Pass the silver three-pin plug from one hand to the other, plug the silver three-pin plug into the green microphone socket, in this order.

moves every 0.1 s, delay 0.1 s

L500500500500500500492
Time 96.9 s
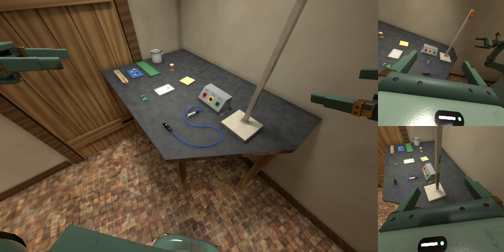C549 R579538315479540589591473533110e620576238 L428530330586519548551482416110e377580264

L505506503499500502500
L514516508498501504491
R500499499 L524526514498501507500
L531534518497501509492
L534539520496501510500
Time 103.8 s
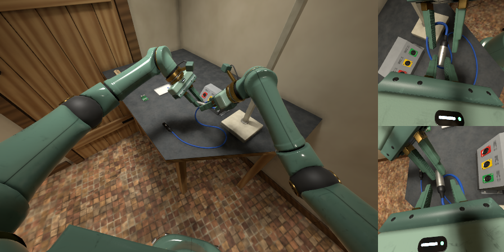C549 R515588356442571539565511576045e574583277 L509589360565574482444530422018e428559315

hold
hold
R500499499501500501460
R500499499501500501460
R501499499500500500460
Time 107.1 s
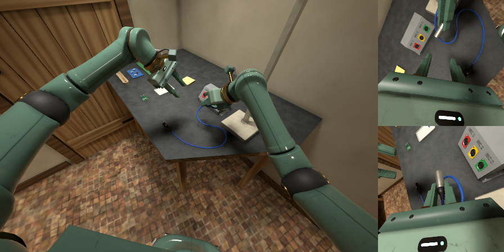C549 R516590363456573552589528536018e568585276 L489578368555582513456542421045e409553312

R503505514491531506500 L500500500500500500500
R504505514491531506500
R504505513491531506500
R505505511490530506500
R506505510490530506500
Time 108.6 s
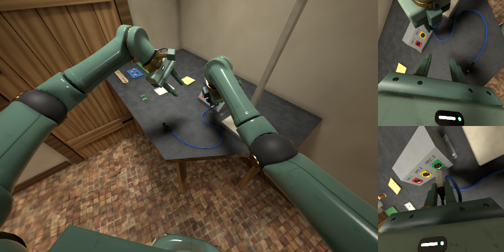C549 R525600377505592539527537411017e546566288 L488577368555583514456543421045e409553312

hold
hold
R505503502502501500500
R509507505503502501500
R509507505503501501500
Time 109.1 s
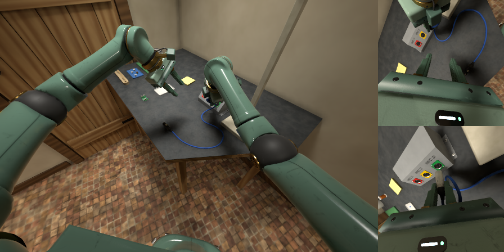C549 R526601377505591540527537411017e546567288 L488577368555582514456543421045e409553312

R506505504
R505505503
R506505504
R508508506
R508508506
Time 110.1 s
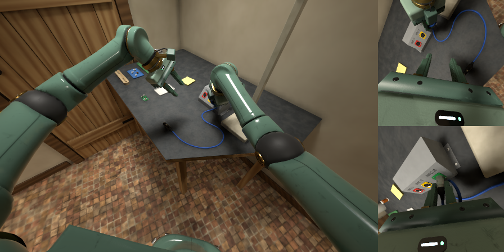C549 R531606382504591542526540412018e549566290 L488577369555582514456543421045e409553313

hold
R502502502
R499499499
R498498499
hold
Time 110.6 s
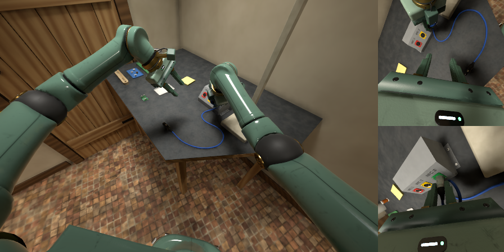C549 R531606380505591542525540412018e549567288 L488577368555583514456543421045e409553311

R499498499
L500500499
R499498499500500500527
hold
hold
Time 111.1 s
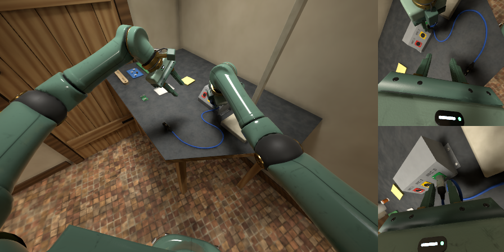C549 R531606381505590542526540412029e549567288 L488577368555582514456543421045e409553312

hold
R501498499 L500499500
R500490496
R498481492
R494469490
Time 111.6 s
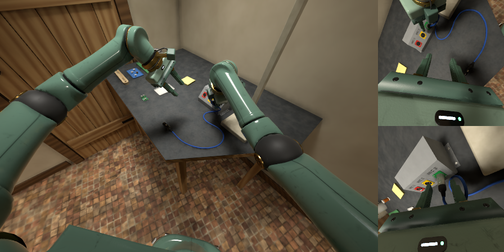C549 R530603380505590542526540412044e549567288 L488577368555582514456543421045e409553312

R491461490
R491463492e496490503
R493472493e500489504
R496484496e501493503 L500500499
hold
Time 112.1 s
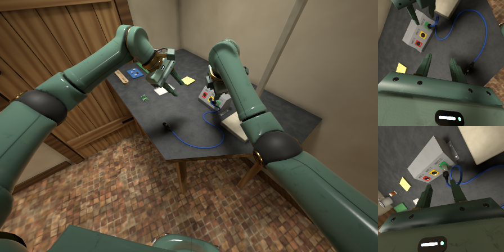C549 R527588376505590542526540412045e547565289 L488577368555582514456543421045e409553312

hold
hold
R500499499
hold
hold
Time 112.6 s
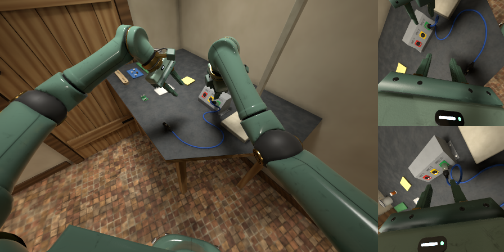C549 R526586376505591542526540412045e547564289 L488577368555582514456543421045e409553312

hold
hold
hold
hold
hold
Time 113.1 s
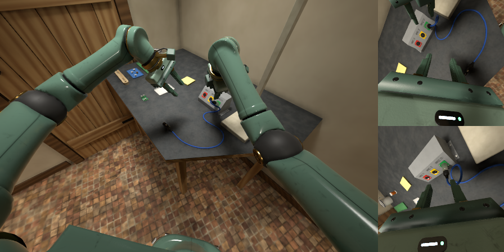C549 R526586375505591542526540412045e547564289 L488577368555582514456543421045e409553312

done
